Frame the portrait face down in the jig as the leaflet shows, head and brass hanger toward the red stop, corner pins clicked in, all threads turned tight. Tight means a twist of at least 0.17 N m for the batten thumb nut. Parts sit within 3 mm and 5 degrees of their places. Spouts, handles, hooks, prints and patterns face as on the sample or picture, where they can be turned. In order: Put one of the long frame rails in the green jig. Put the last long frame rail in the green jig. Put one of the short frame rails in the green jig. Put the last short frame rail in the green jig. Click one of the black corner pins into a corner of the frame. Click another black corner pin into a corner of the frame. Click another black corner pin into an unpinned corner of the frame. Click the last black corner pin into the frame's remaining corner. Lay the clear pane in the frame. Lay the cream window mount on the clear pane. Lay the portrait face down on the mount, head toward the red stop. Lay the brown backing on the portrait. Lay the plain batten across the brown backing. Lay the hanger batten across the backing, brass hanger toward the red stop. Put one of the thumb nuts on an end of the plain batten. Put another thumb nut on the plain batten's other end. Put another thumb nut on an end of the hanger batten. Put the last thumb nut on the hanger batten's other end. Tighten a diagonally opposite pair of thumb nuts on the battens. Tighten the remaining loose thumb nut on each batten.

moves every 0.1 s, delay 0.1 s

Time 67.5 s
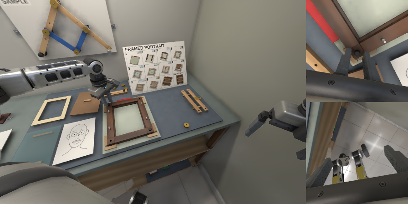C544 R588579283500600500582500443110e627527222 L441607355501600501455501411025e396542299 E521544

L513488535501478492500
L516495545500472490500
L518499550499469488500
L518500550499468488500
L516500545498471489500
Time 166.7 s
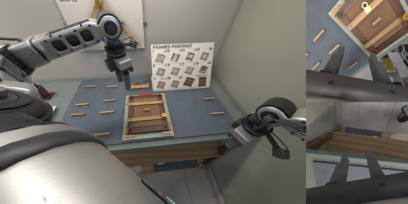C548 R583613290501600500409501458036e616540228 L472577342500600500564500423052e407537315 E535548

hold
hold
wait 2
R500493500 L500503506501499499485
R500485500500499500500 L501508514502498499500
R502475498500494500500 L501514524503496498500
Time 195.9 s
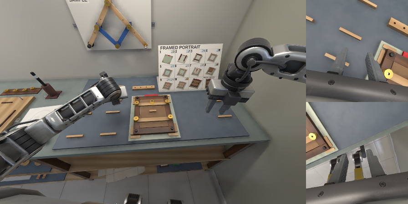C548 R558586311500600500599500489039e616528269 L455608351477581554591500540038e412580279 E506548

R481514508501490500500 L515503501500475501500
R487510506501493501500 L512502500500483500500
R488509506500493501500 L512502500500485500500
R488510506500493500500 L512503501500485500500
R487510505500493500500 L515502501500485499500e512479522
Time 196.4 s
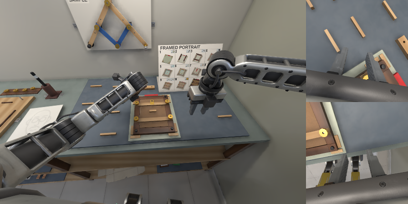C548 R547595317500600500600500509039e608532278 L463610351453581536561500579038e435582287 E506548

R481514508500490500500 L519504500500477499500e509455538
R473520513500486500500 L520506500500466500500e526450538
R467526516500483500500 L520508500500460500500e546465524
R464528516500481500500 L514511497500460500500e548481509
R467527515501482500500 L506513495500464499500
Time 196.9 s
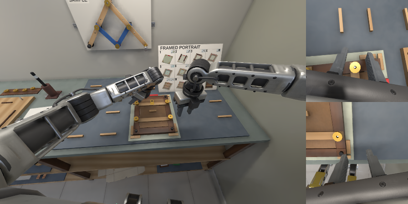C548 R535604322500600500595500531039e596537286 L473613351442581509515500599038e449565301 E506548

R476525511501487500500 L501512496500472499500
R487523506500492500500 L500508497500482500500
R495519503
R498513501 L500501500
R499507500
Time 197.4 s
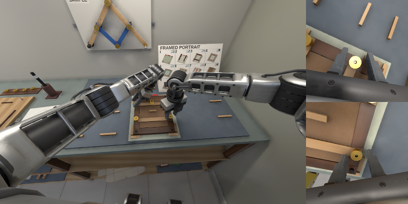C548 R524617327501600499587500550039e584544291 L475617349444581483472500596038e463561302 E506548

R500502500 L499501500500500500500
hold
hold
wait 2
R501500499
hold
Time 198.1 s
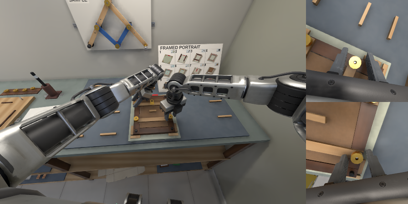C548 R524619327500600500587500550039e584545291 L475617350444581484472500596038e463561302 E506548

hold
hold
L501501500501500497500
L502501500502500493500
L503501500503500487500
L504501501505500482500
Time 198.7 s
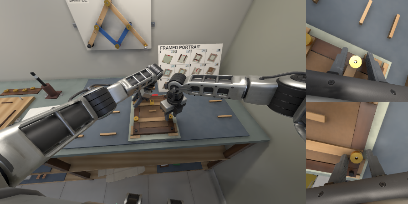C548 R525619327500600500587500550039e584545291 L475618350447584485472500596038e460562302 E506548

L505502502507500478500
L506502502507500475500
L505502501507500476500
L505502501506500480500e471513489
L504501501504500486500
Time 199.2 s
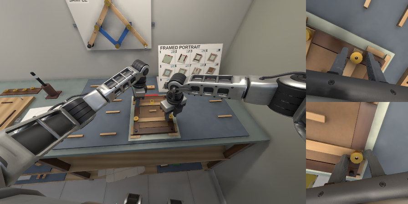C548 R525619327500600500587500550039e584545291 L478618350484599495472500596038e441572297 E506548

L503501501503500490500
hold
hold
hold
R500500500500500500461 L500500500500500500461
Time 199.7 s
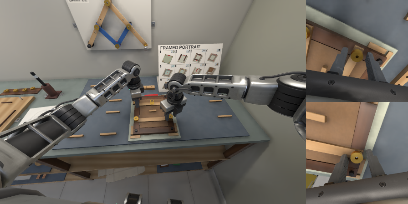C548 R525619327500600500587500550039e584544291 L479619351500600500472500596038e435574295 E506548

L500500500500503499500
L500500500500523499500
R500500501501504501500 L500500500500544500500
R500500501501523501500 L500500500500554500500
R500500501500544500500 L500500500500556500500
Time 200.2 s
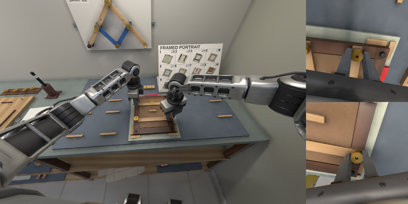C548 R525619327500600500590500545023e584544291 L479619351500600500514500599023e433573295 E506548

R500500501500554500500 L500500500500557500500e493488506
R500500501500556500500 L500500500500557500500
R500500501500557501500 L500500500500557500500
R501500501500557500500 L500500500500557500500
R501500501500556500500 L500500500500556500500
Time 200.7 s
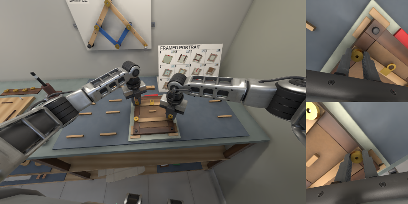C548 R524619327500600500586500450023e584547291 L479619350500600500593500538023e430568298 E506548

R501500501500556500500 L500500500500556500500
R501500501500557500500 L500500500500557500500
R501500501500557500500e500502499 L500500500500557500500e496489506
R501500500500557500500 L500500500500557500500
R501500500500557500500 L500500500500557500500
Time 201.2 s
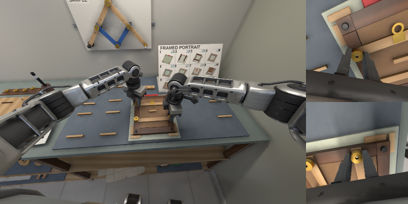C548 R524619327499600500501500400023e585550290 L479619350500600500580500440023e428564300 E506548

R501500500500557499500 L500500500500556500500
R501500500500556499500 L500500500500556500500
R501500500500556500500 L500500500500557500500
R501500500500557500500 L500500500500557500500
R501500499500557500500 L500500500500557500500
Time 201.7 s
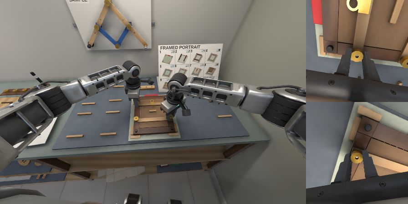C548 R524619327499600500414499448023e585553289 L479619350500600500488500401023e427560301 E506548

R500500499500556500500 L500500500500557500500e498491503
R500500500500556500500 L500500500500556500500
R500500500500557500500 L500500500500556500500
R500500500500557500500 L500500500500557499500
R500500500500556500500 L500500500500557499500
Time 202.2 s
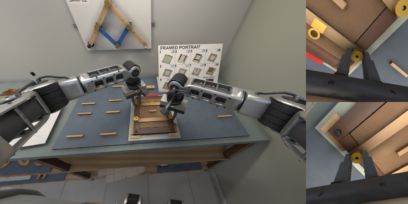C548 R525619327500600500412500548023e585557287 L479619350500600500409500459023e426556303 E506548

R499500500500556500500 L500500500500557500500
R499500500500557500500 L500500500500553500500
R500500500500557500500 L500500500500534500500
R500500500500553500500
R500500501500533500500
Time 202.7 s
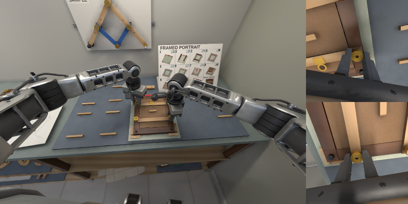C548 R525619327500600500495500600023e583562285 L479619350500600500408500539023e426554303 E506548

R500500500500513500500
R500500500
hold
R500500500500499500511 L500500500500500500511
hold
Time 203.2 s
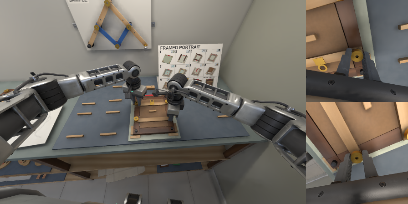C548 R525619327500600500516500599023e583564284 L479619350500600500408500539026e426554303 E506548

R499500500500496500500
R499500500500475500500
R499500500500453500500 L500500500500496500500
R500500500500442500500 L500500500500476500500e500499500
R501500500500440500500 L500500500500454500500
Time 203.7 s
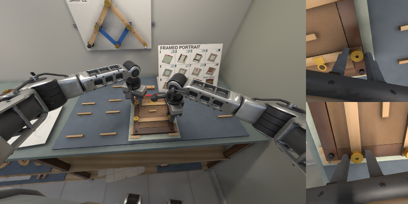C548 R524619327500600500470500595034e583562285 L479619350500600500406500533034e426554303 E506548

R500500500500440500500 L500500500500443500500
R500500501500439500500 L500501500500441500500
R500500500500439500500 L500500500500441500500
R501500500500440500500 L500500500500441500500e501504499
R500500500500440500500 L501500500500441500500
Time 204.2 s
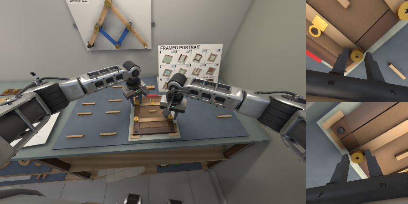C548 R524619327500600500401500516034e584557287 L479619351500600500423500436034e426557302 E506548

R500500500500439500500 L500500500500441500500
R500500500500439500500 L500500500500441500500
R500500500500440500500 L500500500500441500500
R500500500500440500500 L500501500500441500500
R499500500500439500500 L500500500500441500500e501505498
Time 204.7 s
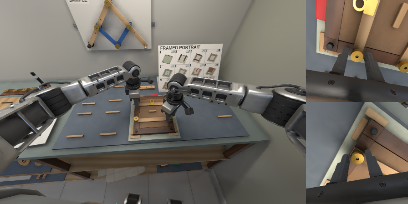C548 R524619327500600500441500419034e584552289 L479619351500600500520500402034e427561301 E506548

R500500500500439500500 L500500500499440500500
R500500500500439500500 L500500500500440500500
R500500500500440500500 L500500500500441500500
R500500500500440500500 L500500500500441500500
R500499500500439500500 L500500500500441500500
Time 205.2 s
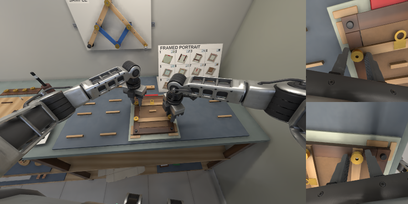C548 R524619327500600500546500411034e584549290 L479619351500600500596500472034e428564299 E506548

R500500500500439500500 L500501499500441500500e503507497
R500500500500440500500 L500500500500441500500
R500500500500444500500 L500500500500441500500
R500500500500464500500 L500500500500441500500
R500500500500486500500 L500500500500445500500
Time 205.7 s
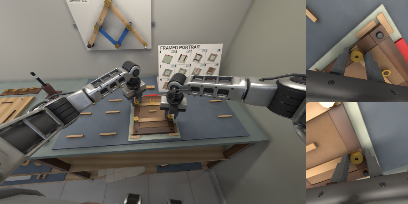C548 R524619327500600500600500496034e584546291 L479619350500600500569500572034e431569297 E506548

R500500500 L500500500500465500500
L500500500500486500500
hold
hold
R500500500500500500466 L501500500500501500466
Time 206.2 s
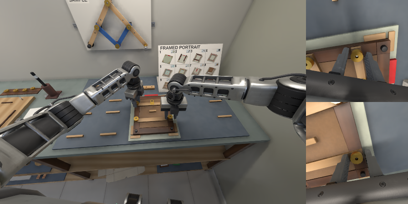C548 R524619327500600500600500501034e584545291 L479619351500600500533500594034e433572296 E506548

L501500500500505500500
L500500500500525500500e495493504
R501500500499504499500 L500500500500546500500
R501500500499525499500 L500500500500557500500
R500500500500547500500 L500500500500559500500
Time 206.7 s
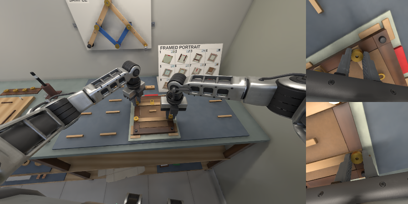C548 R524619327500600500600500495023e584545291 L479619351500600500571500570023e431569297 E506548

R500500500500558500500 L500500500500560500500
R500500500500560500500 L500500500500560500500
R500500500500561500500 L500500500500560500500
R500500500500561500500 L500500500500560500500e495489504
R500500500500561500500 L500500500500560500500
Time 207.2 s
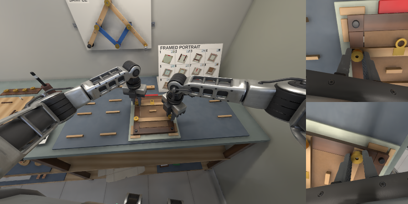C548 R524619327500600500544500410023e584548290 L479619351500600500595500469023e429565299 E506548

R500500500500560499500 L500500500500560500500
R500500500500560500500 L500500500500560500500
R500500500500561500500 L500500500500560500500
R500500500499561500500 L500500500500559500500
R500500500499561500500 L500500500500559500500
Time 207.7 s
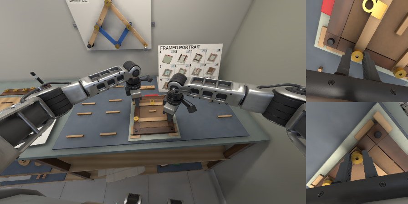C548 R524619327500600500439500420023e585552289 L479619351500600500516500401023e427561301 E506548

R500500500500560500500 L500500500500560500500e497491503
R500500500500560500500 L500500500500560500500
R500500500500561500500 L500500500500560500500
R500500500500561500500 L500500500500560500500
R500500500500561500500 L500500500500560500500
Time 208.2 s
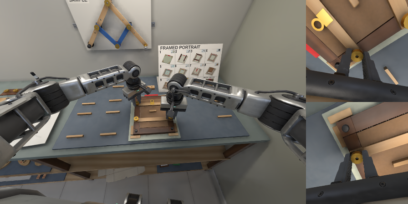C548 R524619327500600500402500519023e584556287 L479619351500600500420500441023e426557302 E506548

R500500500500560500500 L500500500500560500500
R500500500500560500500e499506498 L500500500500560500500e499492503
R500500500500561500500 L500500500500556500500
R500500500500561500500 L500500500500535500500
R500500500500557500500 L500500500500513500500
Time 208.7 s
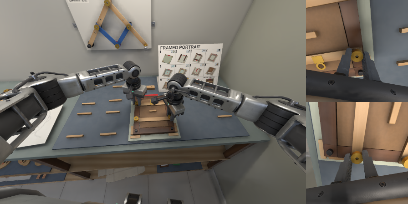C548 R524619327500600500473500596023e583560286 L479619350500600500408500539023e426554303 E506548

R500500500500536500500
hold
R500500500500502500500
hold
hold
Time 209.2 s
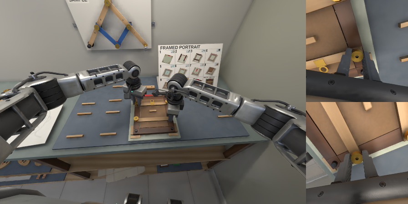C548 R524619327500600500516500599023e583563285 L479619351500600500410500543023e426553303 E506548

R500500500500500500511 L500500500500500500511
R500500500500496500500
R500500500500476500500
R500500500500455500500 L499500500499496500500
R500500500500445500500 L499500500499477500500
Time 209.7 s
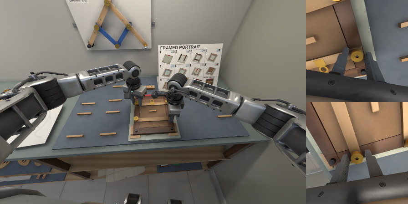C548 R524619327500600500493500600034e583563285 L479619351500600500410500543034e426553303 E506548

R500500500500443500500 L500500500500456500500
R500500500500443500500 L500500500500446500500
R500500500500443500500 L500500500500444501500
R500500500500442500500 L500500500500443501500e501503499
R501500500500442500500 L501501500500443500500
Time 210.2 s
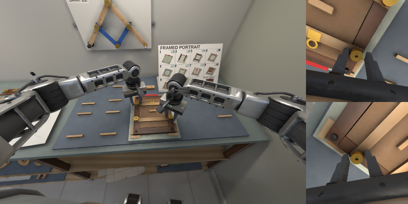C548 R524619327500600500410500544034e584558287 L479619351500600500408500462034e426556303 E506548

R501500500500443500500 L500500500500444500500
R500500500500443500500 L500500500500444500500
R499500500500443500500 L500500500500443500500
R500500500500442500500 L500500500500443500500
R500500499499442500500 L500500500500443500500e501504498
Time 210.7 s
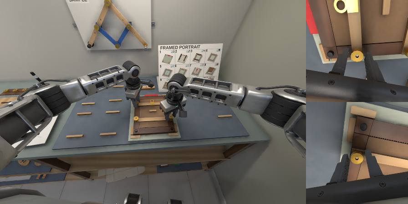C548 R524619327500600500417501444034e584553289 L479619351500600500486500401034e426559302 E506548

R500499500500443500500 L500500500500443501500
R500500500500443500500 L500500500500444500500
R500500500500442500500 L500500500500444500500
R500500500499442500500 L500500500500443500500
R500500500499443500500 L500500500500443500500
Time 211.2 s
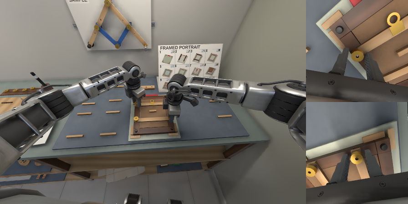C548 R524619327500600500508500400034e584550290 L479619351500600500578500438034e428563300 E506548

R500500500500443500500 L500501499500443500500e502506498
R500500500500443500500 L500500500500443500500
R500500500500442500500 L500500500500444500500
R500500500500442500500 L500500500500444500500
R500500500500443500500 L500500500500443500500
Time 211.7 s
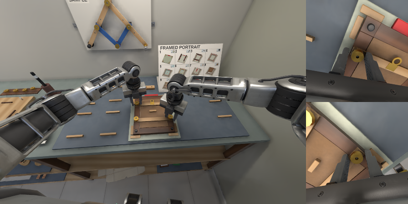C548 R524619327500600500591500458034e584546291 L479619351500600500593500536034e429566298 E506548

R500500500499447500500 L500500500500443500500
R500500500499466500500 L500500500500444500500e505507497
R500500500500487500500 L500500500500447500500
L500500500500466500500
hold
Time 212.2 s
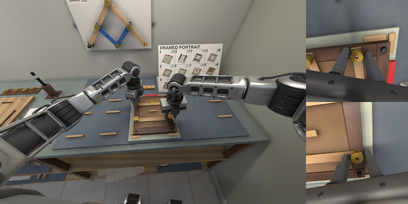C548 R524619327500600500598500518034e584545291 L479619350500600500522500598034e432571296 E506548

R500500501500500500500
L500500500500500500500
R500500500
hold
R500500500500500500466 L500500500500500500466
hold
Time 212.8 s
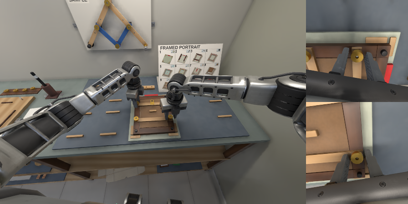C548 R524619327500600500598500518034e584545291 L479619350500600500517500598034e432572296 E506548

L500500500500504501500
L500500500500523501500
R500500499500504500500 L500500500500544500500
R500500499500523500500 L500500500500555500500
R500500500500545500500 L500500500500557500500
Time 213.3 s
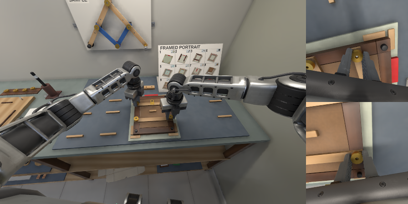C548 R524619327500600500599500516024e584545291 L479619350500600500548500588022e432570297 E506548

R500500500500555500500 L500500500500556500500e494489505
R500500500500557500500 L500500500500556500500
R500500500500558500500 L500500500500557500500
R500500500500558500500 L500500500500557500500
R500500500500557500500 L500500500500557500500
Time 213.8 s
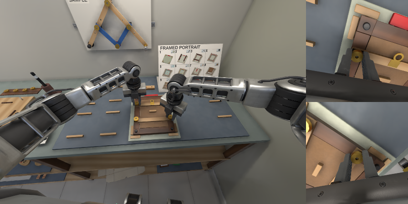C548 R524619327500600500571500430024e584547290 L479620350500600500600500503022e429566299 E506548

R500500500500557500500 L500500500500556500500
R500499500500558500500 L500500500500556500500
R500499500500558500500 L500500500500557500500e496490504
R500500500500557500500 L500500500500557500500
R500500500500557500500 L499500500500557500500
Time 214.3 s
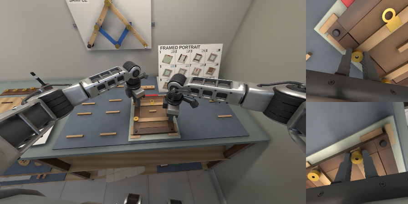C548 R524619327500600500474500403024e584551289 L479620350500600500554500416022e427561301 E506548

R500499500500558500500 L499500501500556500500
R500499500500558500500 L500500501500556500500
R500499500500557500500 L500500500500557500500
R500500500500557500500 L500500500500557500500
R500500500500558500500 L500500500500557500500e498491503
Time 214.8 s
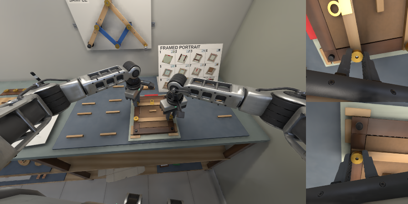C548 R524619327500600500403500474024e584555288 L479619350500600500455500411022e426558302 E506548

R500499500500558500500 L500500501500557500500
R500499500500557500500 L500500501500556500500
R500499500500557500500 L500500501500556500500
R500499501500558500500e499506498 L500500501500557500500
R500500500500558500500 L500500501500553500500
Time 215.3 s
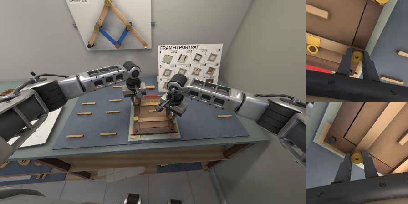C548 R525619327500600500430500571024e584559286 L479620350500600500400500493022e426555303 E506548

R500500500500557500500 L501500501500534500500
R500499500500553500500
R500499500500534500500 L501499501500502500500
R500499500500513500500
hold
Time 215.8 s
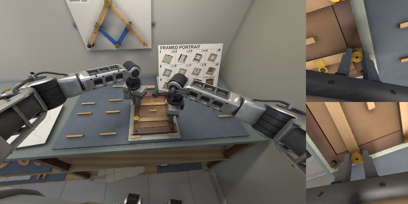C548 R525619327500600500514500599024e583563285 L479619350500600500410500543022e426553303 E506548

hold
R499499501501500500511 L501500501500499500512
R499499501501496500500 L501500501500495500500
R500500501500476500500 L500500501500476500500
R500501500500454500500 L500500500500455500500e499502498
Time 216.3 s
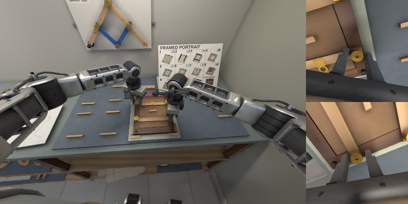C548 R524619327500600501514499599035e583563285 L479619351500600500409500541034e426553304 E506548

R500501500500443500500 L500500500500443500500
R500500500500441500500 L500500500501441500500
R501500500500441500500 L500500500500442500500
R501500500500441500500 L500500500500442500500
R500500500500440500500 L500500500500441500500e500504498
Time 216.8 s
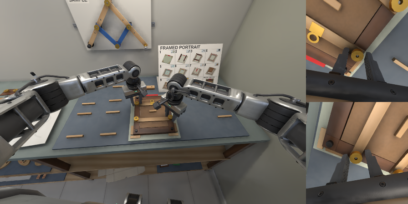C548 R524619327500600500426500568035e584558287 L479619351500600500414500449034e426556303 E506548

R500500500500440500500 L500500499500441500500
R500500500501441500500 L500500500500442500500
R500500500500441500500 L501501500500442500500
R500499500500441500500 L501500500500441500500
R499500500500441500500 L500500500500441500500
